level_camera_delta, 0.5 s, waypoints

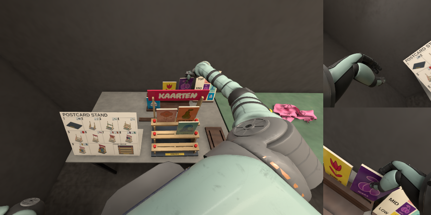R 187 512 684, -26 97 1, 0 -1 100, 3, tips 12 30 105, 20 45 106, 6 47 105. L -570 298 64, -13 86 49, 21 50 -84, 20, tips 12 -23 105, 20 -56 106, 5 -56 106. Base. Head -30 50. Camera 739, 0 77 64, 100 0 0

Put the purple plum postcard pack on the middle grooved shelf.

R500497500500500500497t500504499i499498499m500499500 L500500500500500500499t500500500i500499500 B500500500
